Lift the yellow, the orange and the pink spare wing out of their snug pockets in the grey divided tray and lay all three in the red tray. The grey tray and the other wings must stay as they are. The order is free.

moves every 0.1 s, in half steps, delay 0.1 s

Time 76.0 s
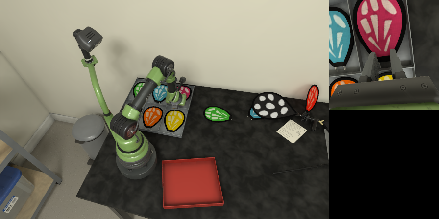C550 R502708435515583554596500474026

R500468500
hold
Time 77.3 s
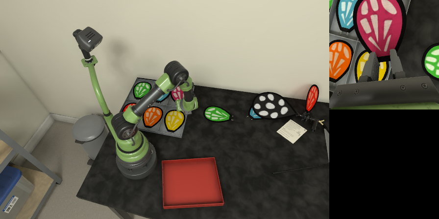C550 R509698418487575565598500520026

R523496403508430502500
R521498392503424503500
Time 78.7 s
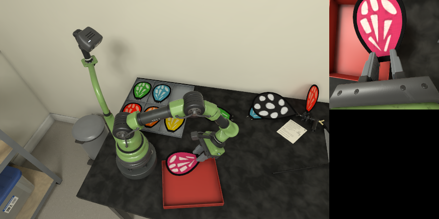C550 R518699345443580479465500594026

R502570451507460489500
R501570480503480495500
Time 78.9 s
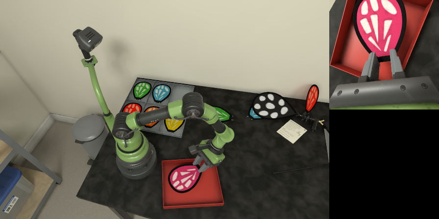C550 R518703336454583470445500584026

R501554494
R502530500
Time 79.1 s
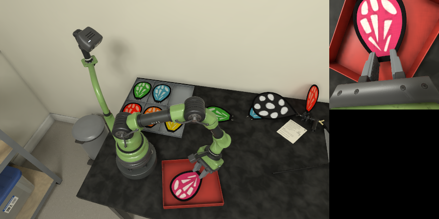C550 R518709333457584468439500579026

R501514502
hold
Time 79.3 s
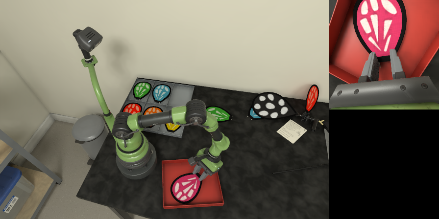C550 R519713333458585467438500579026

hold
hold
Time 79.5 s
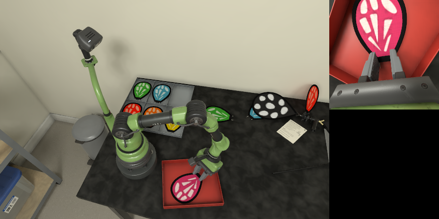C550 R519713333458585467438500578026

R500500500500500500516
hold
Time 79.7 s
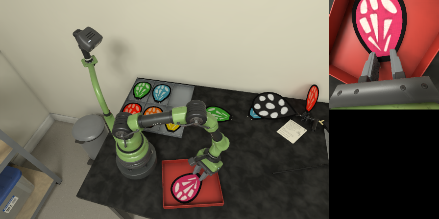C550 R519713333458585467438500578026

hold
hold
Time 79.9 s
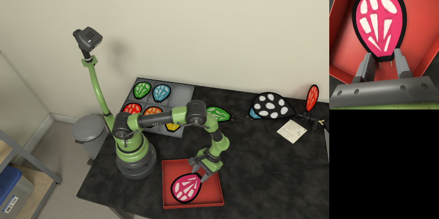C550 R519713333458585467438500578042

R500488500
R500464500
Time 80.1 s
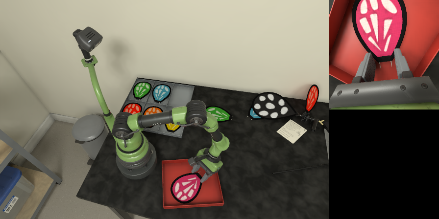C550 R519713333458585467438500578042

R497442512497496503500
R490426532494490509500
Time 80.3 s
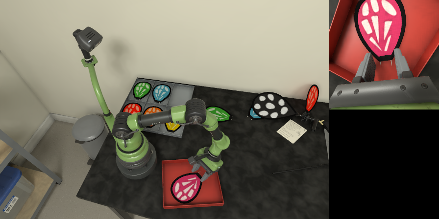C550 R519710333458585467438500578042

R481430559488484515503
R471444579482476520500
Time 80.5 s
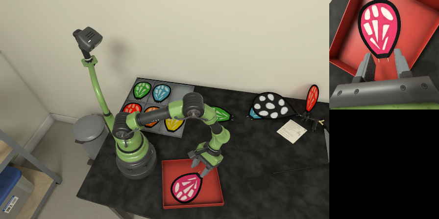C550 R518703336457583464435500576042

R464464592478472523510
R458478599476468523500
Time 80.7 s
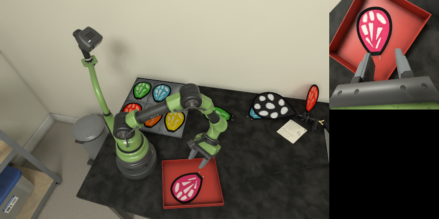C550 R515698344455578456430500571053

R453486602476468521503
R447492604479466517500
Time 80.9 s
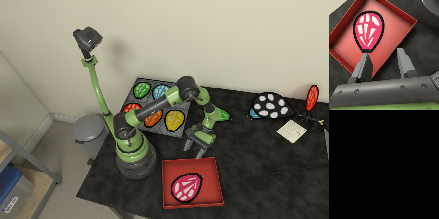C550 R512697352455571446423500564056

R440496604480466513500
R436502603482464512500
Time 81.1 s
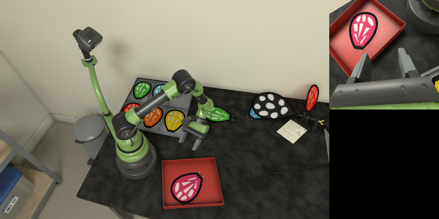C550 R507696362458565437417500556056

R433508601485464509500
R430514598490464506500
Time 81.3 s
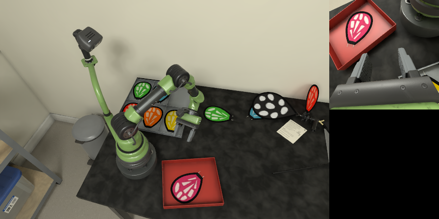C550 R502696371464560429411500546056

R433522584493468504500
R444530564495474503500
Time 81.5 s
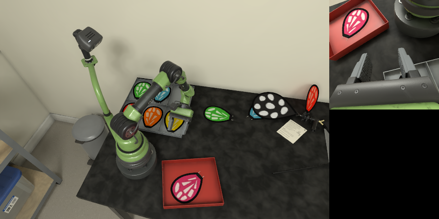C550 R496697379471557423407500536056

R462530542500484502500
R480520522500492500500
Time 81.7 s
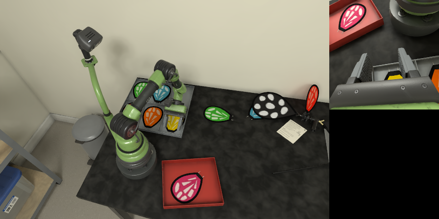C550 R491700384477555420404500528056

hold
hold
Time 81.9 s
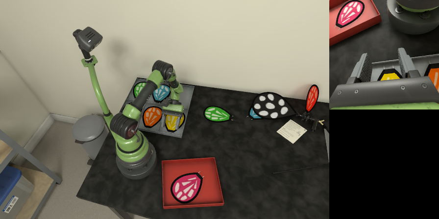C550 R489701386478556420403500526056

hold
R498518500502500500490
R498534500500500500480
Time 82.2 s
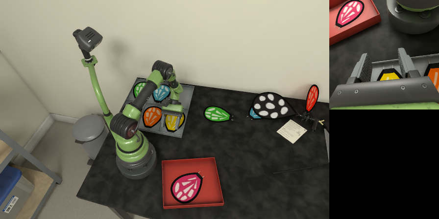C550 R489701386478556420403500526056

R498548500
R498546500500500500500
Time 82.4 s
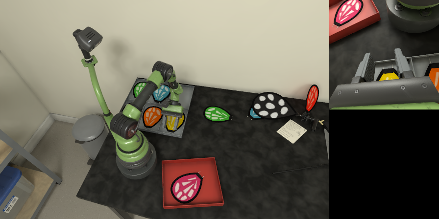C550 R489704386478556420403500526036

R498538500
R500528500
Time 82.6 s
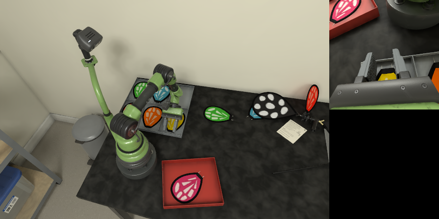C550 R489708386478555420403500526036

R500518500
R500512500
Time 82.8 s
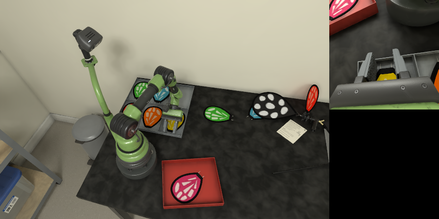C550 R489711386478556420403500526036

hold
hold
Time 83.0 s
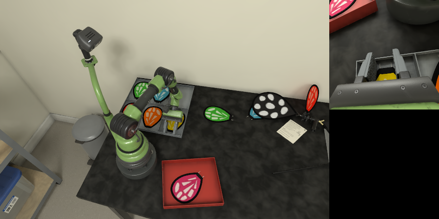C550 R489712386478556420404500526036

hold
R500502500500500500484
hold
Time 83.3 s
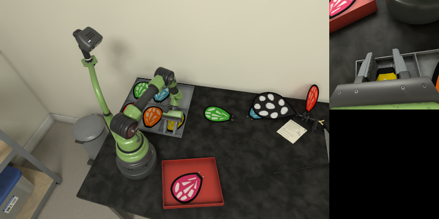C550 R489712386478556420404500526036

hold
hold
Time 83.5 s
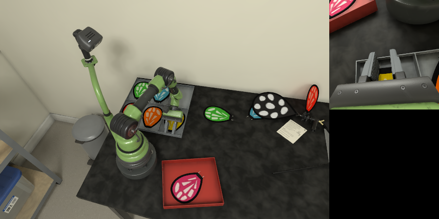C550 R489712386478556420404500526026

R500492500502500500493
R500470500502500500504
R500450500
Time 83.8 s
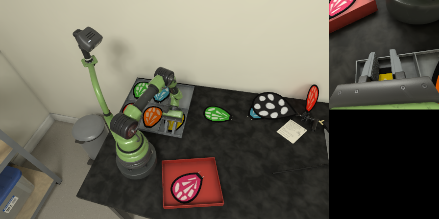C550 R489712386478556420404500526026

R500438500
R500448500498500500500
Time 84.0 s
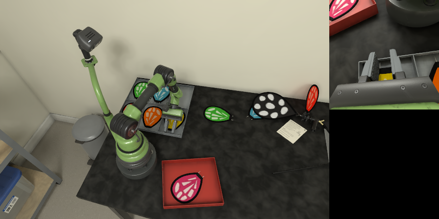C550 R489708386478556420404500526026

hold
R500488500
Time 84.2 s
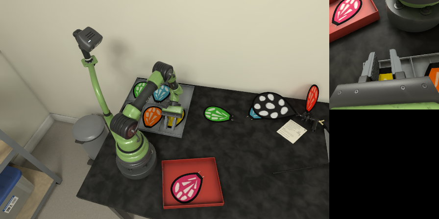C550 R489703386478557420404500526026

hold
hold
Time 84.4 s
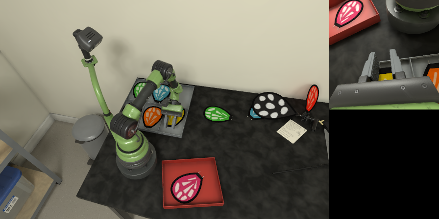C550 R489701386478556420404500526026

hold
R507490481500506500500
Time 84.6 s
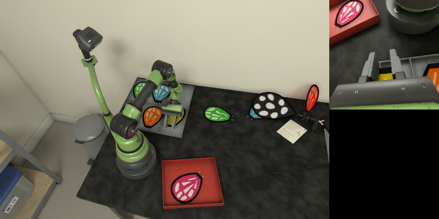C550 R489701386478556420404500526026

R516480461500512500500
R526476430500520500500
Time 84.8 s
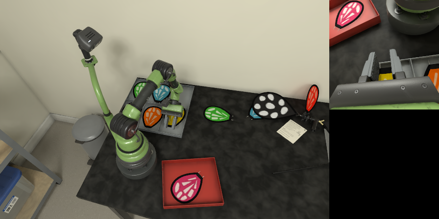C550 R489700385477556420404500528026

R532478409498526500500
R532484391498528500500
